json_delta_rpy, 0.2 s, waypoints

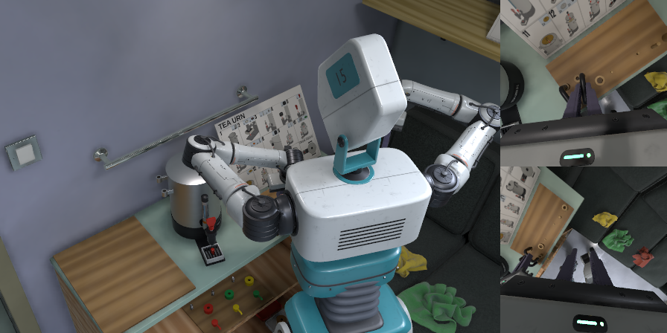R 370 -241 288, 0 0 -100, -61 -79 0, 32. L 424 48 87, 31 -1 -95, -3 -100 0, 12. Base. Camera -824 520 1384, 73 -21 -65, -26 -97 1

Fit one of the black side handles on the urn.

{"right": {"position": {"x": -0.2, "y": 0.0, "z": 0.1}}, "left": {"position": {"x": 0.2, "y": 1.0, "z": 36.0}, "rotation": {"roll": 0.0, "pitch": 0.1, "yaw": 0.0}, "grip": 0.00}, "base": {"forward": -0.1, "left": 0.0, "turn_left": 0.0}}
